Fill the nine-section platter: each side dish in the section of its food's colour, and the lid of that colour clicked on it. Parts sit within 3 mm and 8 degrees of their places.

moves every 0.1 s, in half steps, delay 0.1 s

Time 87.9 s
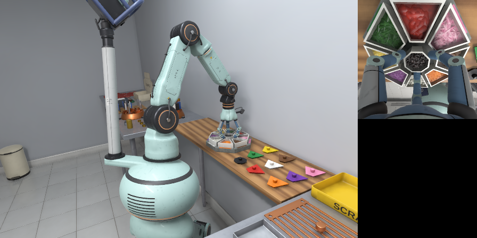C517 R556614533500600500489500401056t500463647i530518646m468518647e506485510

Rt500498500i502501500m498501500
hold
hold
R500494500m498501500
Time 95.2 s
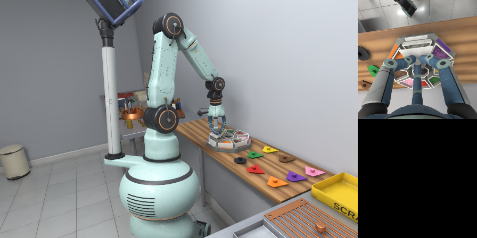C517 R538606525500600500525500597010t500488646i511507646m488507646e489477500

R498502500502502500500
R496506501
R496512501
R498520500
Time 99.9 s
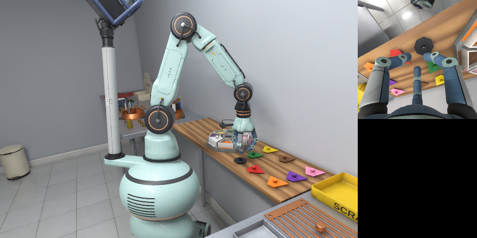C517 R560609472499600501555500583030t500477646i520511646m480511646e507480489

R546514385498520498500
R546514387496520499500
R545512393496518499500
R542508405498516500500
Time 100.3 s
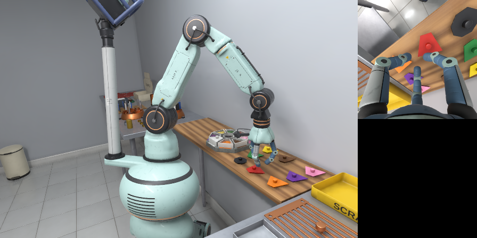C517 R571612444500600501568500573030t500477646i520511646m480511646e522487474

R528504433498512500500
R515502464498508500500
hold
R503500496
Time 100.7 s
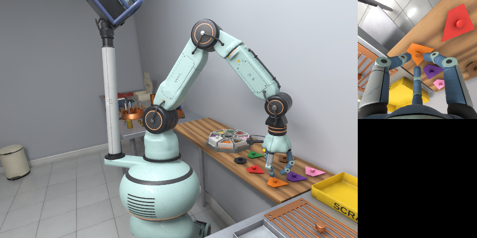C517 R576613432499600501574500567030t500477646i520511646m480511646e526490468

hold
R500500500
hold
R499504504
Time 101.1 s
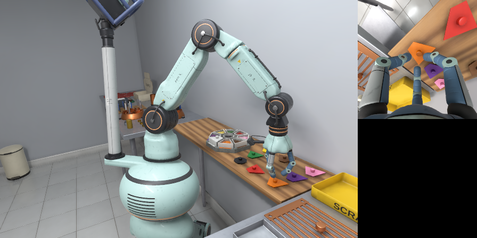C517 R576613432500600500574500567030t500477646i520511646m480511646e526490468

R501512508
R501528508
R499540504i499500500
R500536502t500504499i495497498m505497498
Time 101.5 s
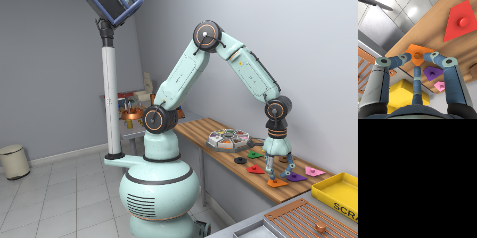C517 R577618433500600500574500567030t500477646i520511646m480511646e529492468

R500520500t500500501i499500500m500501500
R498510500t500505499i494496498m506497498
Rt500499500i501501501m498501501
Rt500505498i495497498m505497498
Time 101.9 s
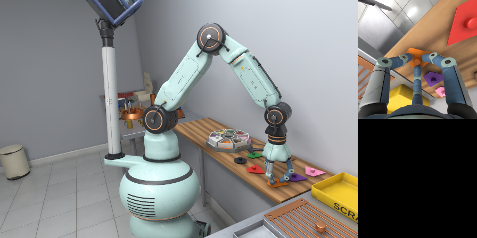C517 R576621433500600500574500567023t500480646i516509645m483510645e530494467

Rt500505500i497498501m502498501
Rt500502501i500500501m500500501
Rt500502499i496497498m504498498
Rt500503501i497498501m503499501
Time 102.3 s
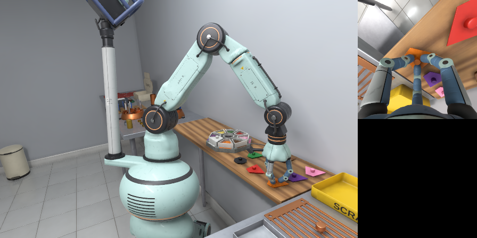C517 R576621433500600500574500567017t500483646i514508646m485509646e530494467

Rm502499501
Ri501501502m501499502
Rt500498500i503502500m503498500
Rt500503499i496498499m502498499
Rt500508496i490494495m508495495
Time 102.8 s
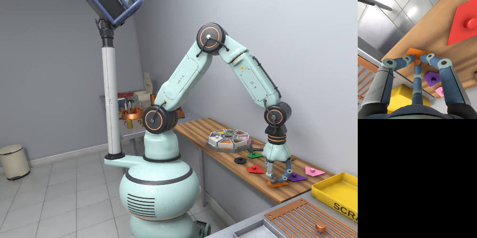C517 R576621433500600500574500567014t500484647i513508647m488507647e530494467

Rt500510496i489493495m508495495
Rt500510496i489493494m510494495
Ri489493493m510494494
Rt500510495i488493493
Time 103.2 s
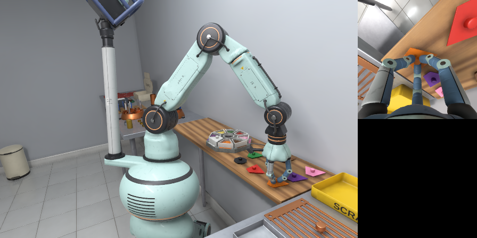C517 R576621433500600500574500567010t500487647i511507647m489507646e530494467

Ri488492493
Rm511493494
hold
R500494500t500510495i487491492m511493493
R499482504500502498500m512493493
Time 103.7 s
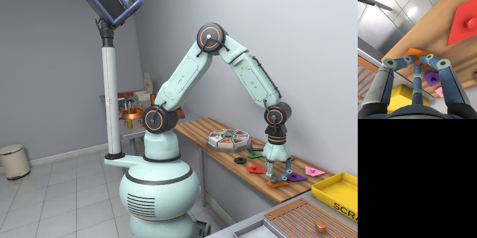C517 R576621433500600500574500567010t500487646i511507646m489507646e530494467

R496460516500514498500t500511495
R489442535500530500500i486491492
R479436562500552500500t500511494i486491491
R470440587500574500500t500512494i485490491m513492492
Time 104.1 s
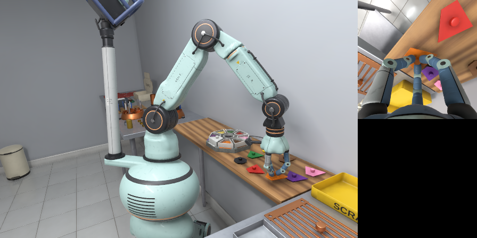C517 R575613437501600500581500558010t500487647i511507646m489507646e525489471

R466460600502586500500t500513493i484490490m514491491
R465482602502590500500
R467496602502592502500
R467502604502592500500
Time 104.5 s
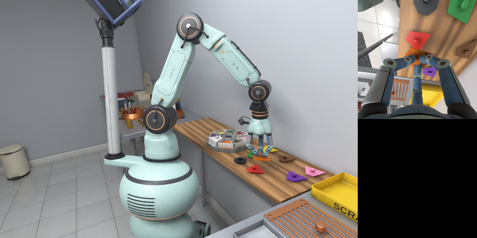C517 R568604457501600499600499501010t500487646i510507646m489507646e511482484

R465506604502590500500
R465506604504590501500
R465504604504592501500
R465504604502592500500
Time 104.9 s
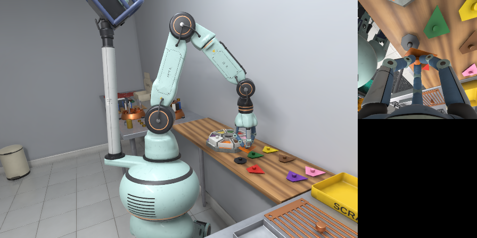C517 R560605482500600499573500431010t500487646i510507646m489507646e501479494

R465504604502590500500
R465504606504590499500
R466504598504586501500
R471502589502578500500
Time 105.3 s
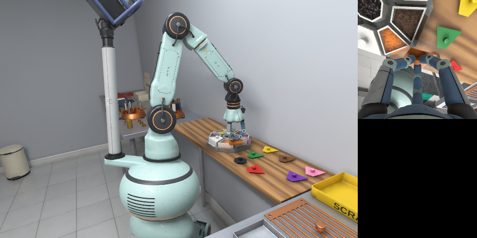C517 R552606504500600499514499401010t500487646i510507646m489507646e495478499

R481502564502554500500
R489502535502530500500
R496500514502514500500
hold
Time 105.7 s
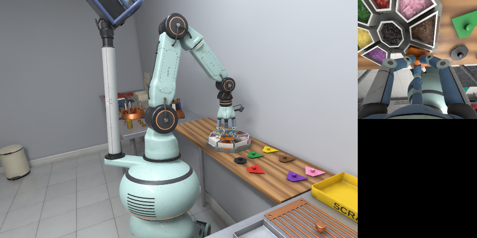C517 R549606515500600499480499402010t500487646i510507646m489507646e494478500

R500500500502500500500
hold
hold
R500504502
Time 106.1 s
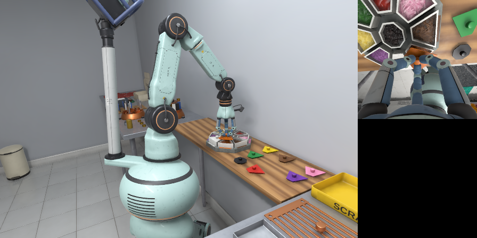C517 R549606516500600500478500402010t500487646i510507646m489507646e494478500

R499508504500498500500
R500516502
R500522500t499513493i484489489m513492492
R500524500
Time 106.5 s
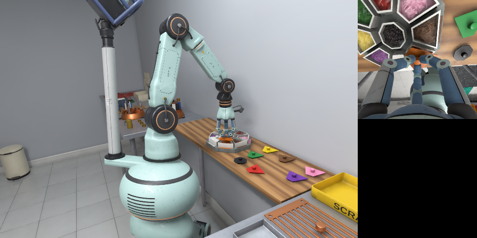C517 R548608516500600500479500402010t500487646i510507646m489507646e495479501

R500526500
R500526500
R500524500
R498528500t500512494i485490490m514491491
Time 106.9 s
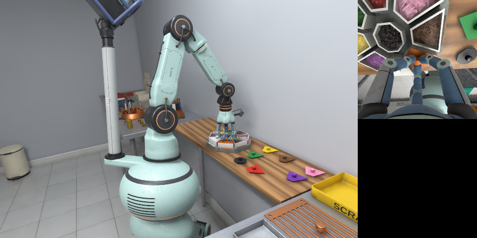C517 R549612516500600501479501402009t500488646i510507645m489507645e499480503

R498530500
hold
R498528498
R498516498
R498502498
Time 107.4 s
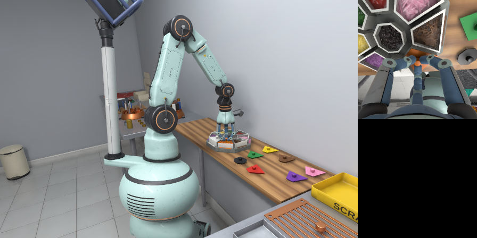C517 R549612516501600501479501402010t500488645i510508645m489508644e499480502

R498490498
R500478500
R500480500
hold
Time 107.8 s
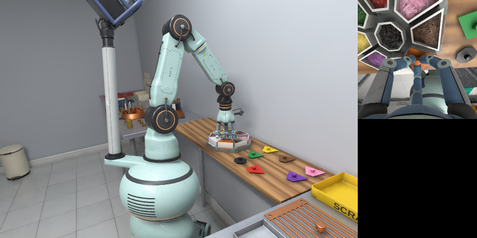C517 R548610516500600501479500402010t500487646i510507645m489507645e497479502

hold
hold
R500504500
R500512500t500510496i488492494m511494495
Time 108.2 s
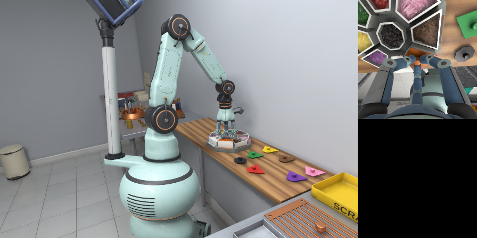C517 R548609516500600500479500402010t500487646i510507645m489507645e497479501

R500514500t500503498i496497498m504498498
R500512500t500499500i501500500m499500500
R500508500t500497500i502501500m497501500
Rt500496500i503502500m496502500
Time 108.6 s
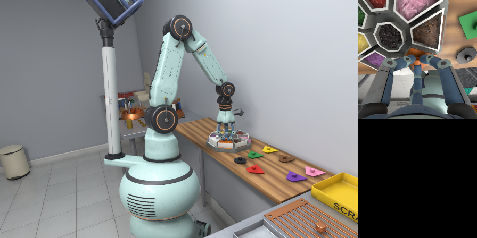C517 R548612516500600500479500402012t500486646i511508646m488508646e498480502

hold
Rt500497500i503502500m499501500
hold
R500498500t500494501i505503500m498501500
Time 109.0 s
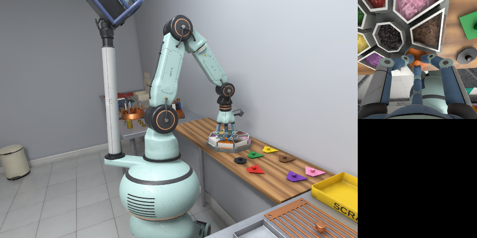C517 R548612516500600500479500402019t500483646i514510646m485509645e499480502

R500490500t500493501i507503501m497502501
R500482500i505502501m496502501
R500470500t500498500i503500501
R500464500
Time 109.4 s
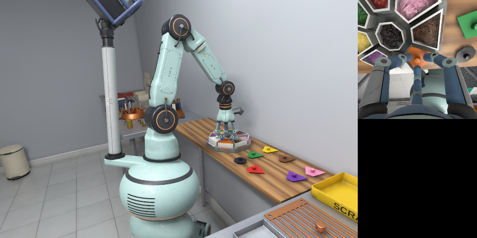C517 R548609516500600500479500402029t500476647i519512646m482511646e497479502

R505476495t500501500
R512492484
R528500458500498500500
R544502429m499500500
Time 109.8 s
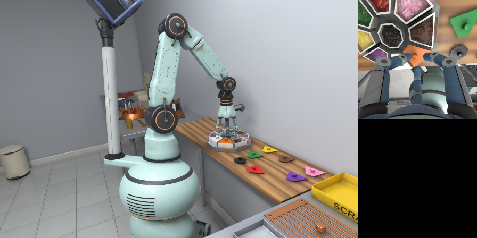C517 R550605513500600501479501402030t500477647i520511647m481511646e494478500

R555504409498496500500
R563506400498496500500
R565510398498496500500
R565512398498494500500
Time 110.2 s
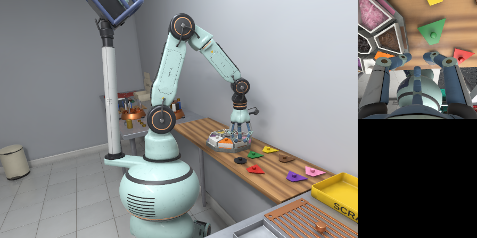C517 R564606491499600501482501402030t500477647i520511647m480511646e506481495

R563514398
R563516400498496498500
R565516400498496498500
R565516396498496500500
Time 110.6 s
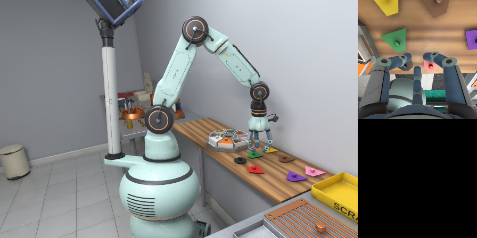C517 R576609472500600501485501401030t500477647i520511647m480511646e516484489

R565514398498494500500
R565512400
R560510405498496498500
R552508416498496498500
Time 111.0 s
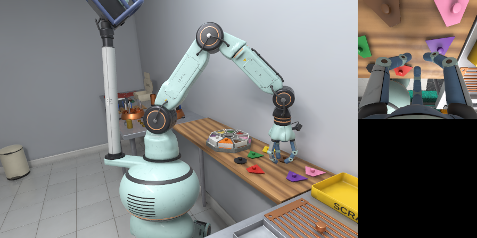C517 R590612450499600501488501401030t500477647i520511647m480511646e529492478

R537506441
R520504471
R508500489
hold
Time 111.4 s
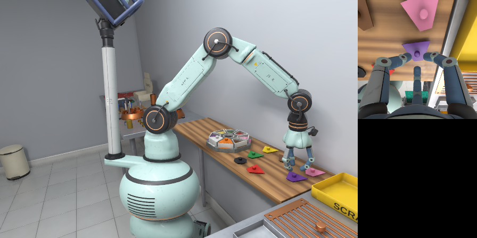C517 R597613439500600501490501401030t500477647i520511647m480511646e536498470

hold
hold
R502506502498498500500
R501516504
R500528502
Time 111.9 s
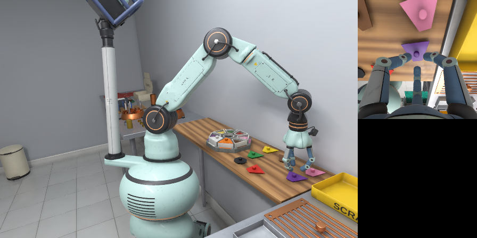C517 R597613439500600500490500400030t500477647i520511647m480511646e536498470

R500538500t500501500i499500500m501500500
R500532500t500504499i494497498m505497498
R500520500t500501500i499500500m501500500
Rt500505498i494496497m506497498
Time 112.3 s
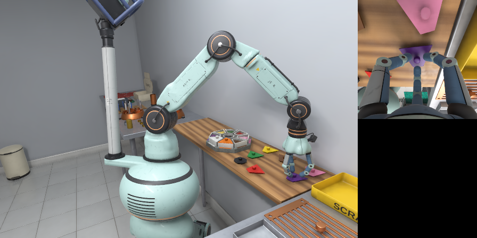C517 R597620439500600500491500400028t500478646i519511646m481511646e539501469

R500504500t500499501i501500501m499501501
R500502500t500504501i496498501m503498501
Rt500501501i501501501m499500501
Rt500505498i494497497m506496497
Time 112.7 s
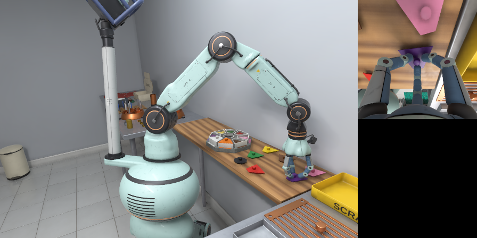C517 R597621439500600500490500400021t500481647i516509647m484509646e540501469

Rt500510495i487493493m513492493
Rt500513494i484491491m516491491
Ri487493493m513493493
Rt500509496m512494494
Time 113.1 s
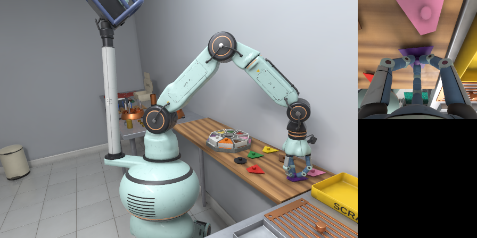C517 R597621439500600500490500400010t500487645i511506644m489506644e540501469

hold
hold
R495498509500494500500
R487496522500486500500
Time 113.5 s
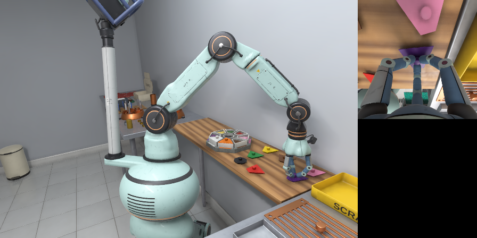C517 R597621439500600500490500400010t500487645i511507644m489506644e540501469

R471488550500468500500
R455482578500450500500
R444474593500440500500
R439470601500436502500
